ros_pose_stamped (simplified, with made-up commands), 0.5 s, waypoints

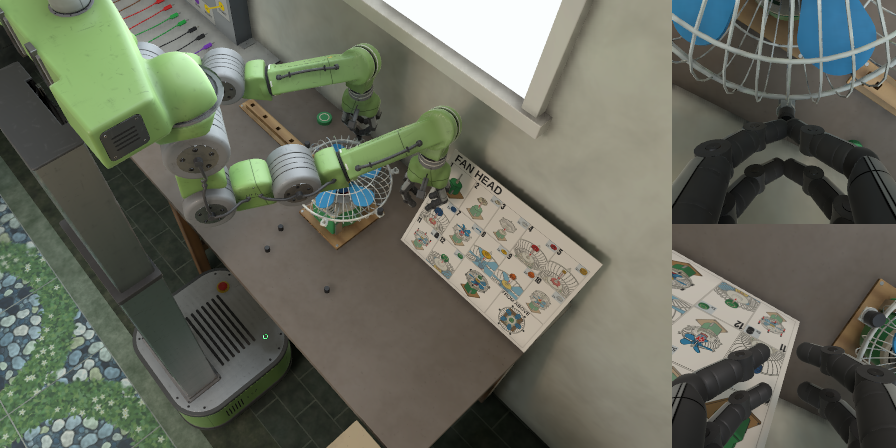R 509 -395 218, 0 1 -100, -52 85 0, 20, tips 19 -18 146, 18 18 147, -18 19 147, -18 -18 147. L 567 -119 198, 15 8 -98, -51 86 -1, 0, tips 19 7 147, 18 -4 145, -18 -5 147, -18 6 146. Base. Camera -165 -854 1350, 35 40 -84, 75 -66 0
right_pose: {position: {x: 0.5085, y: -0.3952, z: 0.2176}, orientation: {x: -0.270, y: 0.963, z: 0.003, w: 0.002}}
right_gripper: {position: 0.0202}
right_thumb: {thumb_x: 0.0187, thumb_y: -0.0181, thumb_z: 0.1462}
right_index: {index_x: 0.0184, index_y: 0.0181, index_z: 0.1467}
right_middle: {middle_x: -0.0184, middle_y: 0.0187, middle_z: 0.1466}
right_ring: {ring_x: -0.0184, ring_y: -0.0185, ring_z: 0.1466}
left_pose: {position: {x: 0.5674, y: -0.1187, z: 0.1981}, orientation: {x: -0.261, y: 0.961, z: 0.020, w: 0.084}}
left_gripper: {position: 0.0000}
left_thumb: {thumb_x: 0.0188, thumb_y: 0.0073, thumb_z: 0.1469}
left_index: {index_x: 0.0184, index_y: -0.0036, index_z: 0.1454}
left_middle: {middle_x: -0.0184, middle_y: -0.0054, middle_z: 0.1467}
left_ring: {ring_x: -0.0184, ring_y: 0.0060, ring_z: 0.1462}
base: {forward: 0.0000, left: 0.0000, turn_left: 0.000}

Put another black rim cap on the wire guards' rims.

right_pose: {position: {x: 0.5085, y: -0.3952, z: 0.2180}, orientation: {x: -0.270, y: 0.963, z: 0.003, w: 0.007}}
right_gripper: {position: 0.0205}
right_thumb: {thumb_x: 0.0187, thumb_y: -0.0176, thumb_z: 0.1462}
right_index: {index_x: 0.0184, index_y: 0.0184, index_z: 0.1468}
right_middle: {middle_x: -0.0184, middle_y: 0.0179, middle_z: 0.1459}
right_ring: {ring_x: -0.0184, ring_y: -0.0182, ring_z: 0.1458}
left_pose: {position: {x: 0.5652, y: -0.1184, z: 0.2034}, orientation: {x: -0.258, y: 0.961, z: 0.024, w: 0.091}}
left_thumb: {thumb_x: 0.0188, thumb_y: -0.0037, thumb_z: 0.1423}
left_index: {index_x: 0.0184, index_y: 0.0089, index_z: 0.1401}
left_middle: {middle_x: -0.0184, middle_y: 0.0076, middle_z: 0.1402}
left_ring: {ring_x: -0.0184, ring_y: -0.0063, ring_z: 0.1399}
base: {forward: -0.0002, left: -0.0002, turn_left: 0.000}
